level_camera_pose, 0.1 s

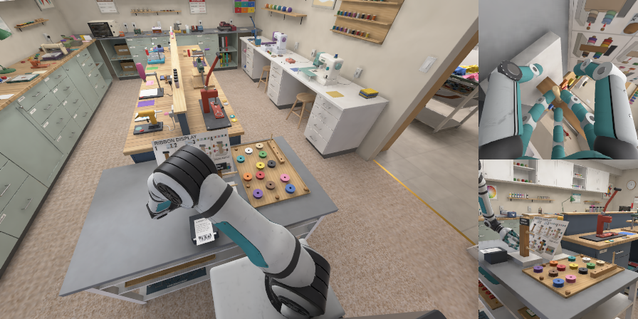R -192 746 497, 48 57 66, 64 -75 18, 56, tips 0 -53 147, 50 -17 147, 7 8 147, -26 36 147, -12 -4 149. Base. Camera 843, 0 71 70, 100 0 0
R452686374548557566564425518056t500500500i500500500m500500500r500500500l500500500 B500500500

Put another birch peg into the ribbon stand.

R452686374548557566564425518052m495497497l504503498
